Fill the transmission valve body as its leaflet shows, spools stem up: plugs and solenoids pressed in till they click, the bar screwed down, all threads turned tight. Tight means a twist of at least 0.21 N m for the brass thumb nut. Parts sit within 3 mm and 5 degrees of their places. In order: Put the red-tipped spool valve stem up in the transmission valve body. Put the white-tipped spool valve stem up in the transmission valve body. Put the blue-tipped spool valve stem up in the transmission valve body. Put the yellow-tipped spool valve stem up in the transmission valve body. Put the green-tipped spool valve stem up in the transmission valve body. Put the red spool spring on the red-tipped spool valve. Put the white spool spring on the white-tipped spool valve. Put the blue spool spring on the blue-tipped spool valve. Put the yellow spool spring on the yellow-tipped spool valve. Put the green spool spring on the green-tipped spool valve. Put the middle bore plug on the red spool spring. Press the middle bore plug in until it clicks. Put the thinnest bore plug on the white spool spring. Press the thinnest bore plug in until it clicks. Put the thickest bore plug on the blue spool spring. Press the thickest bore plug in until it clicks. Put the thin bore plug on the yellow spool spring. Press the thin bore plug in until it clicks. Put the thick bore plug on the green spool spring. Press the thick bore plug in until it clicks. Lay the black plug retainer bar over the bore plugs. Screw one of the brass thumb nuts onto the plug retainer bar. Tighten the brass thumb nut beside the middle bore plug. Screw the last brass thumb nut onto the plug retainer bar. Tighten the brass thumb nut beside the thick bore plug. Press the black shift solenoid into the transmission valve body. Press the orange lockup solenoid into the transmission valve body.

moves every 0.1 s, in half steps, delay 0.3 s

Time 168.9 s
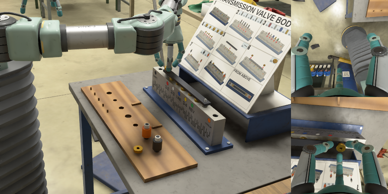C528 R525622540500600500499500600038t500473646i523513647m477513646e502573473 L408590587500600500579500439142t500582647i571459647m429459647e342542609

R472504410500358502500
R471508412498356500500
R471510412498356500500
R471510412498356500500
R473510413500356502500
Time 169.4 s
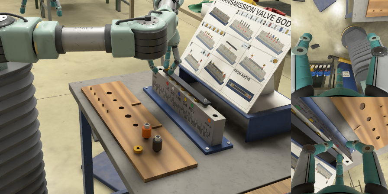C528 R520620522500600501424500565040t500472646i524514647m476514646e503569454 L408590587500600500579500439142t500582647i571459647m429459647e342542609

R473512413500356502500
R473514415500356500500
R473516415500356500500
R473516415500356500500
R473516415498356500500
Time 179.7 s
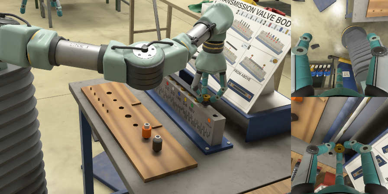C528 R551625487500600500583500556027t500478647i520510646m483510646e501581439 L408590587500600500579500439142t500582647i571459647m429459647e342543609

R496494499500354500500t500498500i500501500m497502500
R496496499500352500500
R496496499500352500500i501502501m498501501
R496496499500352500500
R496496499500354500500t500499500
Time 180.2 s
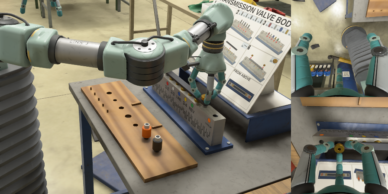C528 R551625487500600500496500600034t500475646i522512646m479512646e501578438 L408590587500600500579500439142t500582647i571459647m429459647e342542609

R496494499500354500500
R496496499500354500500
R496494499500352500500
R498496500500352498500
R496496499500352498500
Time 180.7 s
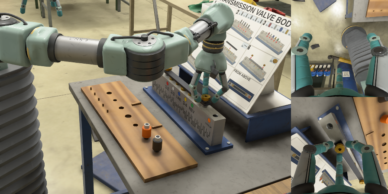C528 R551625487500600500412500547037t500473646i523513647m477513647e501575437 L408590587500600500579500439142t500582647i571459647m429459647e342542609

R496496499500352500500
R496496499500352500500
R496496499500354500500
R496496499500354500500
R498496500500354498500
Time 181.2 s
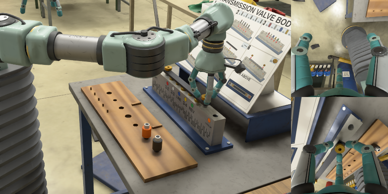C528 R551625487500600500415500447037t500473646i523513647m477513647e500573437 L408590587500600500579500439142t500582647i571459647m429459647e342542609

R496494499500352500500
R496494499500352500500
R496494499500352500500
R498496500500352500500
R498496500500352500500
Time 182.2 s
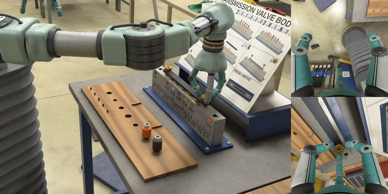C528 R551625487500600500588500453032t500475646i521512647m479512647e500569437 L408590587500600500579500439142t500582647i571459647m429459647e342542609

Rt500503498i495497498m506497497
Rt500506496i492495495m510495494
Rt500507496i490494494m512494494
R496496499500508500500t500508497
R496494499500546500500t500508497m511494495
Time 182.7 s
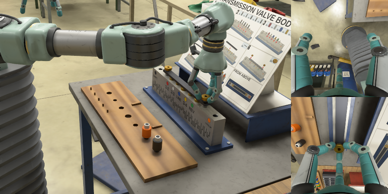C528 R551625487500600500600500496024t500479647i516510647m482510647e500568437 L408590587500600500579500439142t500582647i571459647m429459647e342542609

R496494499500590498500
R496494499500624498500
R496494499500640498500
R496496499500644500500i490495495m512493494
R496494501500646500500t500509496i488494494m513491493
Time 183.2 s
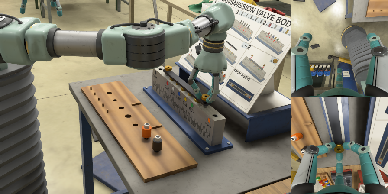C528 R551625487500600500594500467022t500480646i516509646m483510646e500568437 L408590587500600500579500439142t500582647i571459647m429459647e342542609

R496494501500646500500t500511495i486493493m515490492
R496494501500646498500
R496494501500646498500i486492492
R496494501500644498500m516490491
R496494501502644500500
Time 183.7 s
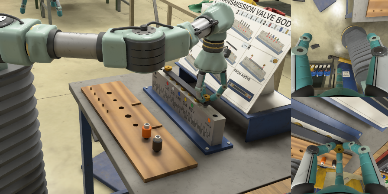C528 R551625486500600500521500402022t500480646i516509646m483510646e500570437 L408590587500600500579500439142t500582647i571459647m429459647e342542609

R498494502502646500500
R498494502500646498500
R498494502500646498500
R498494502500646498500
R498494502500646500500i485492492m515489491
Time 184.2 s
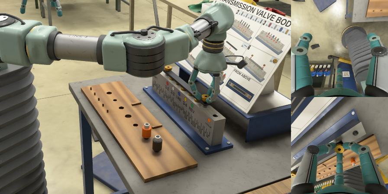C528 R551625486500600500427500431022t500481646i516509646m484510646e500572437 L408590587500600500579500439142t500582647i571459647m429459647e342543609

R498494502500646500500
R498494502500644500500
R500494502500644498500
R498494502500644498500i484493492m514488492
R500494500500646498500
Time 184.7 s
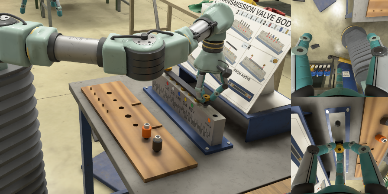C528 R550625487500600500404500527022t500481646i516509646m484510646e500575437 L408590587500600500579500439142t500582647i571459647m429459647e342543609

R498496500500646500500e502508511
R500496500500646500500
R498494500500646500500
R498494500500646498500
R498494498500646498500
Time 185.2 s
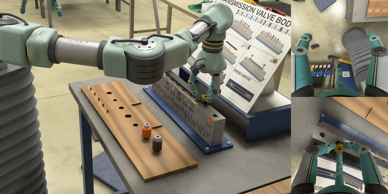C528 R551625487500600500474500596022t500480646i516509646m484509646e501577438 L408590587500600500579500439142t500582647i571459647m429459647e342543609

R498496498500646498500
R498496498500640500500t500509496i488495494m511493494
R498494500500608500500t500503499i496498498m504497498
R496494499500564500500t500499500i501500500m499500500
R496494499500490500500t500498500i502501500m498501500
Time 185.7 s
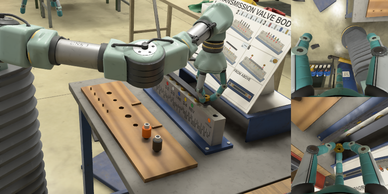C528 R551625487500600500569500572022t500480646i516509646m484508646e501579438 L408590587500600500579500439142t500582647i571459647m429459647e342543609

R496496499500424500500t500497500i502502500m497501500
R496496499500378500500t500496500i503503500m497502500
R496496499500358500500t500498500
R496498499500354500500i503502500m497503500
R496496499500352500500i503502500
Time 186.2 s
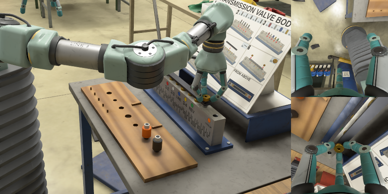C528 R551625487500600500578500563028t500476646i519510646m481510646e501580439 L408590587500600500579500439142t500582647i571459647m429459647e342543609

R496496499500352500500t500499500
R496496499500352500500m499501500
R496496499500354500500
R496496499500354500500
R496496499500354500500
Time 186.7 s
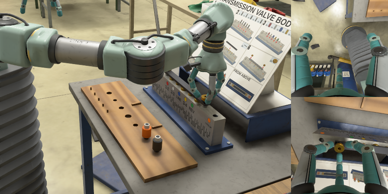C528 R551625487500600500485500599036t500474646i523513646m478513647e501577438 L408590587500600500579500439142t500582647i571459647m429459647e342543609

R498496500500352500500
R496498499500352500500
R496496499500352500500
R496496499500352500500
R496496499500352500500
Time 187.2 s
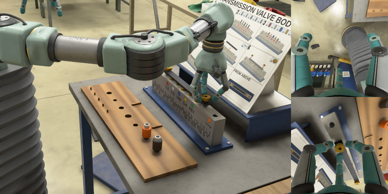C528 R551625487500600500407500537037t500473646i523513646m477513647e501574437 L408590587500600500579500439142t500582647i571459647m429459647e342543609

R496496499500354500500
R496496499500354500500
R496496499500354500500
R498496500500352500500
R498496500502352500500
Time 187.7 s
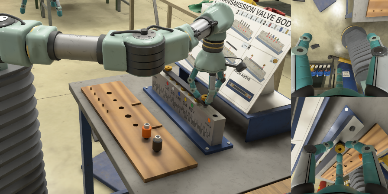C528 R551625487500600500421500438037t500473646i523513646m477513647e500572437 L408590587500600500579500439142t500582647i571459647m429459647e342543609

R496496499500352500500
R496496499500352500500
R496496497500352500500
R498496500500354500500
R498496500500354500500t500504500i497499500m504498500
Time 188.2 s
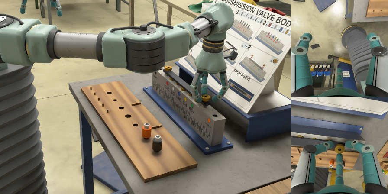C528 R551625487500600500514500401037t500473646i523513646m477513647e500570437 L408590587500600500579500439142t500582647i571459647m429459647e342543609

R498496500500352500500t500505500i497498500
R496496499500360500500t500505500i497498500m504497500
R496496499500398500500t500505500i497498500m504497500
Rt500502500i496498500m504498500
R496496497500480500500t500499500m501500500
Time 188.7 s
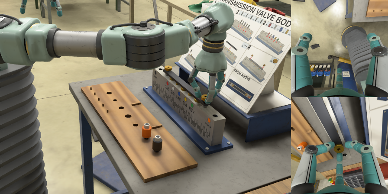C528 R551625487500600500593500462030t500477646i521512646m480512647e500568437 L408590587500600500579500439142t500582647i571459647m429459647e342543609

Rt500504499i498499499m504498498
Rt500509496i493496496m510495495
Rt500511496i490494495m513493494
R498496500500524500500m511494494
R498496502500568500500m511494495
R498496502500610500500i491496496
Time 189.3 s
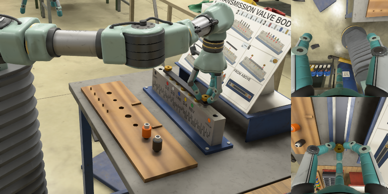C528 R551625487500600500600500496023t500480647i517510646m483510646e500568437 L408590587500600500579500439142t500582647i571459647m429459647e342543609

R496496501500634498500m510493495
R498496502500642498500t500510496i489495495m512492494
R498496500500644498500t500512495i488494494m514491493
R498496500500646500500t500513494i486492493m516490491
R498496500500646500500t500512494i487492493
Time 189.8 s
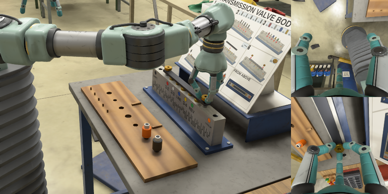C528 R551625487500600500586500449022t500480647i516509645m484510646e500568437 L408590587500600500579500439142t500582647i571459647m429459647e342543609

R498496500500646500500
R496496501500646498500
R496496501500646498500
R496496501500646498500
R498496500500646500500
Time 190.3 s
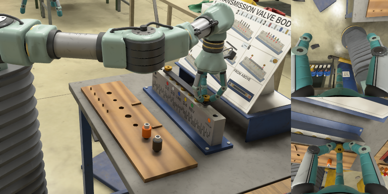C528 R551625487500600500501500400022t500481646i516510645m483510646e500571437 L408590587500600500579500439142t500582647i571459647m429459647e342543609

R498496500500646500500
R498496502500646500500
R498496502500644498500
R498496502500644498500
R498496500500644498500t500511495i485493492
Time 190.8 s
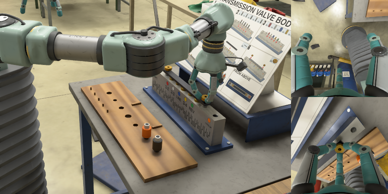C528 R551625487500600500415500448022t500482646i516510645m484510646e500573437 L408590587500600500579500439142t500582647i571459647m429459647e342543609

R498496500500646500500
R498496500500646500500
R498496502500646500500
R498496502500646500500
R498496502500646500500
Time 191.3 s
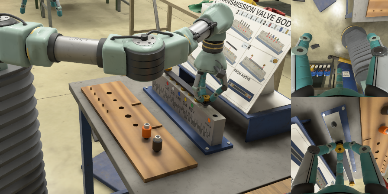C528 R551625487500600500411500546022t500482646i517510645m485510646e500575437 L408590587500600500579500439142t500582647i571459647m429459647e342543609

R498496502500646500500
R498496500500646498500i484494492m513490492
R498496500500644498500
R498496500500644498500
R498496500500644500500
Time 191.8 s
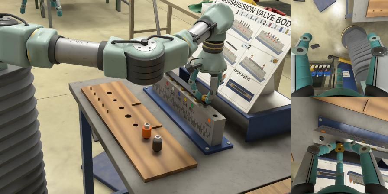C528 R551625487500600500494500600022t500481646i517509645m485510646e501578438 L408590587500600500579500439142t500582647i571459647m429459647e342543609

R498496500500626500500t500506498i492497497m507495497
R498496500500592500500t500501500i501500500m501500500
R498496500500528498500t500499500i502501500m499501500
R496496501500454498500t500498499i502502500m498502499
R496496501500396500500t500497499i503502500m497502499
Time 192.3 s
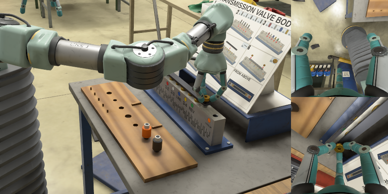C528 R551625487500600500581500558022t500480646i517509645m484509646e501581439 L408590587500600500579500439142t500582647i571459647m429459647e342543609

R496496499500366500500t500496499i503502500m495503500
R496496499500356500500t500496500i503502501
R496496497500354500500
R496496499500354500500t500499501
R496496499500354500500m499500500
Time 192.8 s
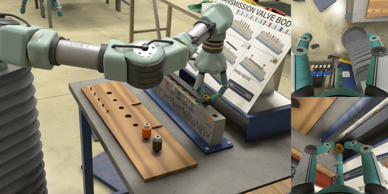C528 R551625487500600500563500578031t500476646i520511645m480512646e501580439 L408590587500600500579500439142t500582647i571459647m429459647e342543609

R496496499500352500500i501501500
R496496499500352500500
R496496499500352500500
R496496499500354500500
R498496500500354500500
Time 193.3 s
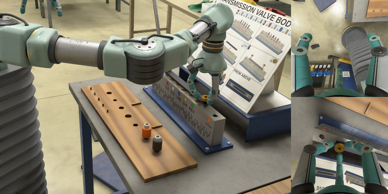C528 R551625487500600500465500594036t500473647i522513646m478513646e501577438 L408590587500600500579500439142t500582647i571459647m429459647e342543609

R496496499500352500500
R498496500500352500500
R496496499500352500500
R496496499500354500500
R496496499500352498500
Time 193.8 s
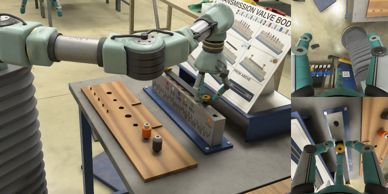C528 R551625487500600500402500517037t500473647i523513646m477513646e501574437 L408590587500600500579500439142t500582647i571459647m429459647e342543609

R496496499500352498500
R496496499500352500500
R496496499500354500500
R496496499500354500500
R496496499500352500500
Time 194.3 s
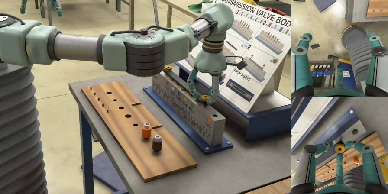C528 R551625487500600500436500423037t500473647i523513646m477513646e500572437 L408590587500600500579500439142t500582647i571459647m429459647e342543609

R498496498500352500500
R498496500500352500500
R498496500500354500500
R496496499500352500500t500506499i496498500m503498500
R496496499500352500500
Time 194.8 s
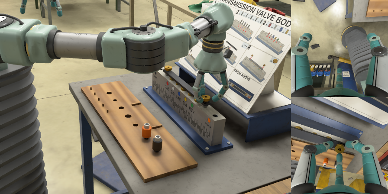C528 R551625487500600500534500406037t500473647i523513646m477513646e500570437 L408590587500600500579500439142t500582647i571459647m429459647e342543609

R496496499500378500500t500505500i496498500m503498500
R496498499500422500500t500504500i496497500m504498500
R498496500t500499500
Rt500501500i499499500m501499500
Rt500505498i496498498m504498498
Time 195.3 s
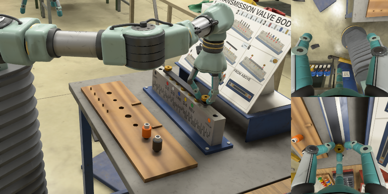C528 R551625487500600500598500480029t500478646i519512646m480511646e500568437 L408590587500600500579500439142t500582647i571459647m429459647e342543609

Rt500509497i492496496m508496496
R496496499500508500500
R496496499500546500500t500509496i492495496m508495496
R496496499500590500500t500510496i490494495m510494495
R498496500500626500500
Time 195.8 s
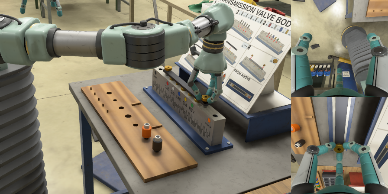C528 R551625487500600500600500496023t500480647i516509646m483510646e500568437 L408590587500600500579500439142t500582647i571459647m429459647e342543609

R498496500500640498500
R496496499500644498500t500510496m510493495
R496496499500644498500t500511495i488493494m512492494
R496496499500646500500t500512495i487492493m514491493
R496496499500646500500
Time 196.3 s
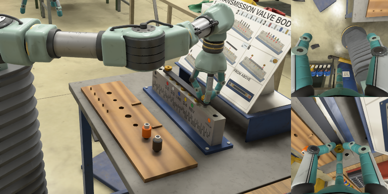C528 R551625487500600500574500433022t500481646i516509646m483510646e500569437 L408590587500600500579500439142t500582647i571459647m429459647e342543609

R496496499500646500500
R496496501500646500500m513491493
R496496501500646500500
R496496501500646500500
R496496501500644500500e502504511
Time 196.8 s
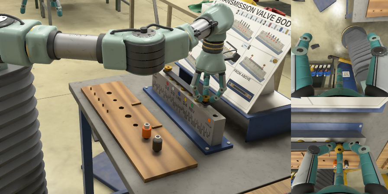C528 R551625487500600500481500402022t500481646i516509646m483511646e500571437 L408590587500600500579500439142t500582647i571459647m429459647e342543609

R498496502500644500500
R498496502500646500500
R498496502500646498500
R498496502500646498500
R498496502500644498500
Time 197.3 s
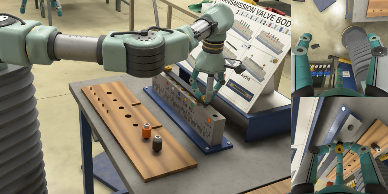C528 R551625486500600500406500466022t500481646i516509646m483511646e500573437 L408590587500600500579500439142t500582647i571459647m429459647e342542609

R498496502500646500500
R498496502500646500500i485492492m512489493
R498496502500646500500
R498496502500644500500
R498496502500644498500
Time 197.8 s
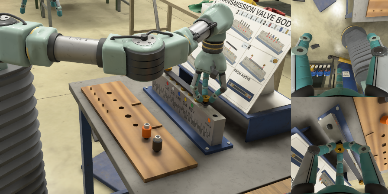C528 R551625487500600500423500563022t500481646i517509646m484511645e500575437 L408590587500600500579500439142t500582647i571459647m429459647e342543609

R498496502500644498500
R498496500500646498500
R500496500500646500500
R498496500500646500500
R498496500500640500500t500510495i489494494m509493495
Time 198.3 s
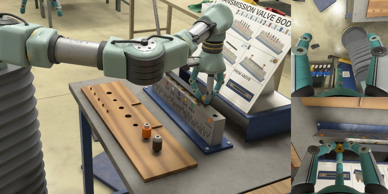C528 R551625487500600500514500599022t500481647i516509646m484509645e501577438 L408590587500600500579500439142t500582647i571459647m429459647e342542609

R498496500500608498500t500504499i496498499m503498499
R498496500500564498500t500499500i501501500m500501500
R498496500500490498500t500498500i502501500m498501500
R498498500500424500500t500497500i503502500m497501500
R496498499500378500500t500497500i503502500m496502500
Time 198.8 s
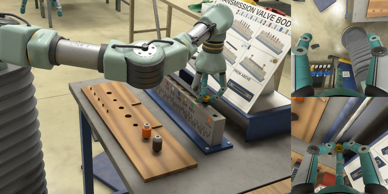C528 R551625487500600500588500547023t500479647i517509646m483510646e501580439 L408590587500600500579500439142t500582647i571459647m429459647e342542609

R496496499500360500500t500496499i504503500
R496496499500354500500m497502500
R496494499500354500500i502502501
R496496499500352500500m499501501
R496496499500354500500
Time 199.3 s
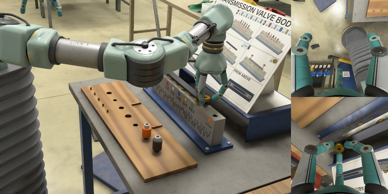C528 R551626487500600500546500589033t500474647i521512646m479512646e501579438 L408590587500600500579500439142t500582647i571459647m429459647e342542609

R496496499500352500500
R496496499500354500500
R496496499500352500500
R496496499500354500500
R496496499500352500500
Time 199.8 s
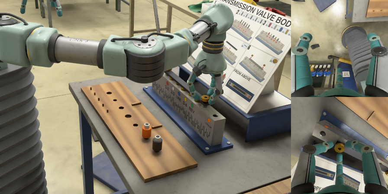C528 R551625487500600500447500585037t500473646i523513647m477513647e501576437 L408590587500600500579500439142t500582647i571459647m429459647e342542609

R496496499500354500500
R496496499500352500500
R498496500500354500500
R496496499500352500500
R496496499500354500500t500503501i496498500m504497500
